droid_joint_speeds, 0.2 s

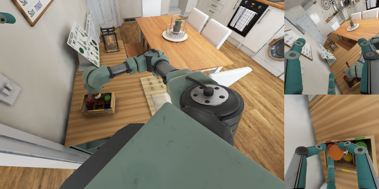R joints 66 37 -81 110 65 -94 -84, 582 -151 159, 58 3 -82, -81 -10 -58, 40, tips 0 -25 145, 26 13 146, -26 13 146. L joints 162 21 -125 123 30 -18 -140, 430 -95 659, 58 -77 -25, -81 -59 -6, 142, tips 0 82 147, 71 -41 147, -71 -41 147. Torso joints 485. Base. Head -47 54. Camera 76 -54 681, 40 -43 -81, -73 -68 0

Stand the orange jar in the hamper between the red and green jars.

[-0.23, -0.05, -0.06, -0.20, -0.35, 0.28, -0.11, 0.83, 0.000, 0.000, 0.000, 0.000, 0.000, 0.000, 0.000, 0.000, 0.000, 0.00, 0.00, 0.00, 0.00, 0.00, 0.00, 0.00, 0.00, 0.000, 0.000, 0.000, 0.000, 0.000, 0.000, 0.000, 0.000, 0.000, 0.000, 0.000, 0.000, 0.00, 0.00, 0.00]
